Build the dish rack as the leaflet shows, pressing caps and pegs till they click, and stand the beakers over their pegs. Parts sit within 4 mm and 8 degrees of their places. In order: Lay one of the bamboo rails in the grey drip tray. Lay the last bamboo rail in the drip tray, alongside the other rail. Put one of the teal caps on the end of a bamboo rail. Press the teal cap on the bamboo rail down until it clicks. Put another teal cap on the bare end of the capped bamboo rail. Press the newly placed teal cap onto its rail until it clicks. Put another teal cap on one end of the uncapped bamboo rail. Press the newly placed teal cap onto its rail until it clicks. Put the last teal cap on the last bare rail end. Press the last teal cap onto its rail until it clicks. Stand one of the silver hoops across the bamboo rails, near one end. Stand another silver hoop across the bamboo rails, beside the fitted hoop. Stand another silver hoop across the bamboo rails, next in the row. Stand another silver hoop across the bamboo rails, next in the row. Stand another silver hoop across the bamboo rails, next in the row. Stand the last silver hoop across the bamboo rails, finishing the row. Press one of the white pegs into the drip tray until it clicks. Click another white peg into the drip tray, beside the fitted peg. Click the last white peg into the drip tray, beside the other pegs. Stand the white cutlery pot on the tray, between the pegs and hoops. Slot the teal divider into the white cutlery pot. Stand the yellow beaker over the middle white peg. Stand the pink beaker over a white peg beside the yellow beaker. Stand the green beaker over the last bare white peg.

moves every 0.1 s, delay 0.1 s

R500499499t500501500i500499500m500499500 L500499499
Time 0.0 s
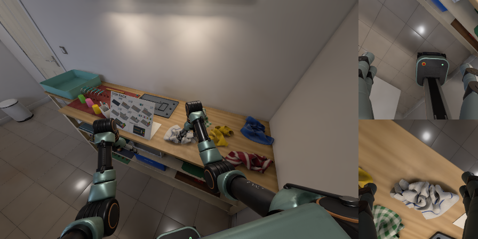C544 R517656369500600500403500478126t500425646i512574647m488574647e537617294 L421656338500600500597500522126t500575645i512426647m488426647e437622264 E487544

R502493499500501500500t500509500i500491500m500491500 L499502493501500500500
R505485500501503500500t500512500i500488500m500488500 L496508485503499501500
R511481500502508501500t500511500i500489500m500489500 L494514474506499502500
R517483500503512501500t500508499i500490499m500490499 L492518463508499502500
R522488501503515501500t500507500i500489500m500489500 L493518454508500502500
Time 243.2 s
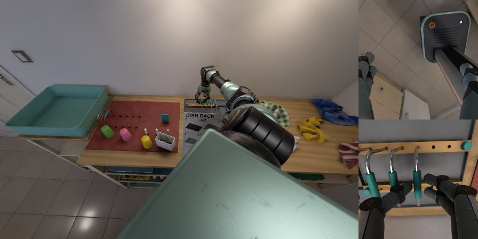C551 R541657421498600501400498501017t500482646i512517646m488517647e564589344 L439684196506600499575496566126t500575645i512426647m488426647e487608138 E450551

R500480498
R499475498
R500475499
R500481499
R500489499
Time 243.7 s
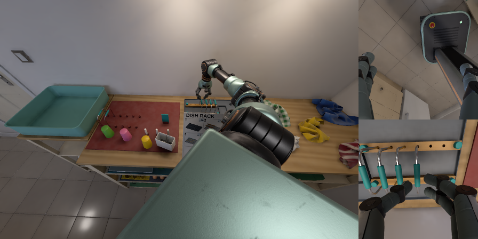C551 R541647421498600502400498501017t500482646i512516646m488517647e568584345 L439684196506600499575496566126t500575645i512426647m488426647e487608139 E450551

hold
hold
hold
B501500501
B506501511
B515504528
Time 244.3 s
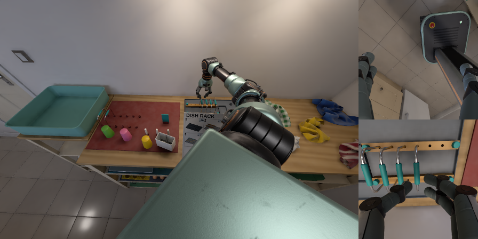C551 R541645421498600502400498501017t500482646i512516646m488517647e569583345 L439684196506600499575496566126t500575645i512426647m488426647e487608139 E450551

B524506546
B529508554
B528508553
B522506542
B512503524
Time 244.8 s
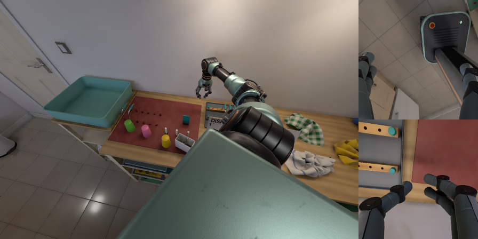C551 R541646420498600501400498501017t500482646i512516646m488517647e573583342 L440684196507600499575496566126t500575645i512426647m488426647e488608137 E450551

B507501514
B510500520
B519500538
B527501551
B530502555
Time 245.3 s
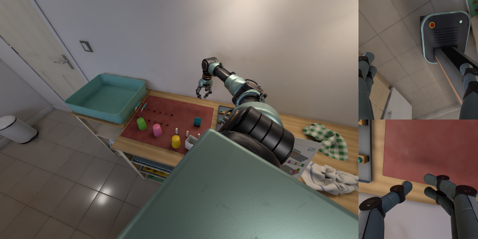C551 R540645422497600502400497501017t500482646i512516646m488517647e569583345 L438684197505600500575496566126t500575645i512426647m488426647e483608140 E450551

B527502549
B519501536
B508500515
hold
hold
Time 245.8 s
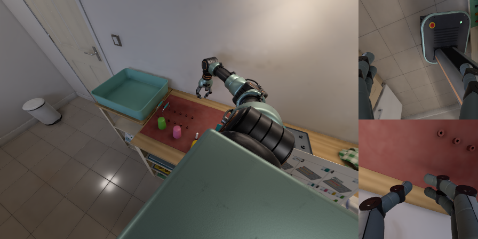C551 R542645420499600501400499501017t500482646i512516646m488517647e572582343 L441684195507600499575495566126t500575645i512426647m488426647e490607136 E450551

hold
hold
hold
hold
hold
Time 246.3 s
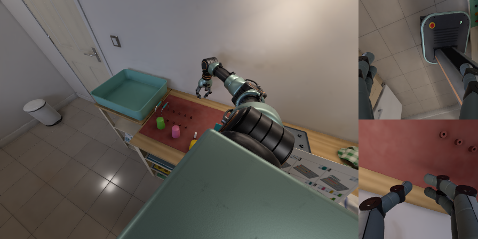C551 R541645421498600501400498501017t500482646i512516646m488517647e569583345 L440684196506600499575496566126t500575645i512426647m488426647e488608138 E450551

hold
hold
hold
R492492498500501500500
R484486497500503500500
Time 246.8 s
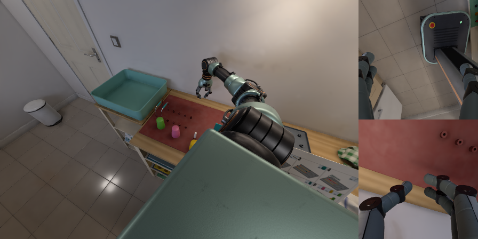C551 R541645421498600501400498501017t500482646i512516646m488517647e568583345 L439684196506600499575496566126t500575645i512426647m488426647e487608139 E450551

R470488495500505500500
R456494493500508500500
R447498493500510501500
R445499493500510501500
R443499492500510500500
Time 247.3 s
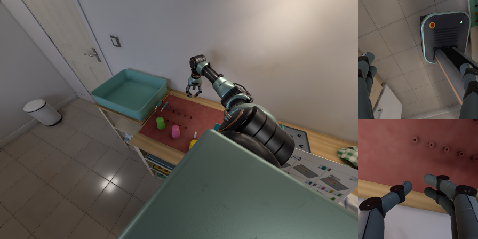C551 R521641419497600502401497514017t500482646i512516646m488517647e559589346 L439684196506600499575496566126t500575645i512426647m488426647e487608138 E450551

R443499492500510500500
R444499492500510501500
R446499492500510501500
R446498492500510500500
R447499492500509500500
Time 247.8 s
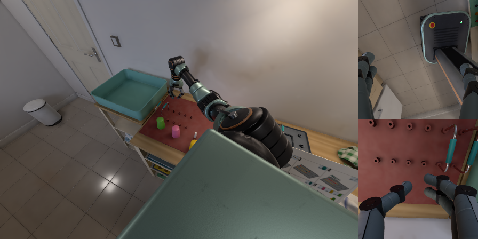C551 R491642415497600502405497532017t500482646i512516646m488517647e535597347 L440684196506600499575496566126t500575645i512426647m488426647e487608139 E450551

R452503493500508501500
R463507494500507501500
R479512496
R492515498501502500500
R500510499
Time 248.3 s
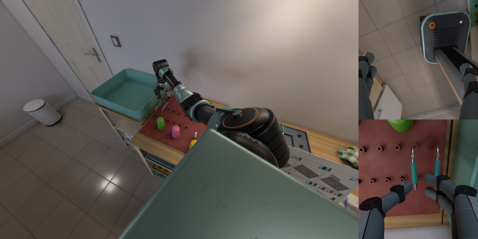C551 R472646413497600501410496543017t500482646i512516646m488517647e516596345 L440684196506600499575496566126t500575645i512426647m488426647e488608139 E450551

R501503499
hold
hold
R502507497500499500500t500498500i500503500m500502500
R505515495500498500500
R505519496m500502500
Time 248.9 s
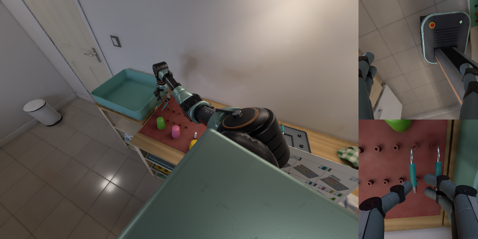C551 R472649413497600502410496543018t500482646i512517646m488517647e515597344 L440684196506600499575496566126t500575645i512426647m488426647e488608138 E450551

R503517498i500501500
R501515498
R500510499
R500505499
hold
